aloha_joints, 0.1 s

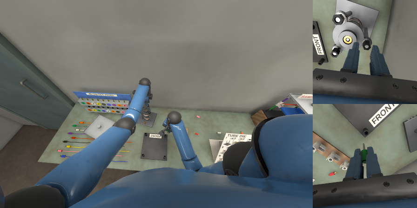R joints -11 -9 126 0 -112 58, 376 -156 176, 9 2 -100, 73 68 8, 13. L joints -25 45 52 0 -97 -89, 630 -35 198, 1 0 -100, 92 -40 1, 26. Torso joints 785. Base. Camera 102 -14 901, 58 -11 -81, -19 -98 0
[-0.429, 0.789, 0.905, -0.004, -1.688, -1.550, 0.27, -0.199, -0.152, 2.202, 0.000, -1.955, 1.017, 0.13, 0.785, 0.000, 0.000, 0.000]

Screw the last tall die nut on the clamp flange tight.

[-0.420, 0.765, 0.960, -0.002, -1.721, -1.139, 0.27, -0.199, -0.152, 2.201, 0.000, -1.955, 1.016, 0.00, 0.785, 0.000, 0.000, 0.000]
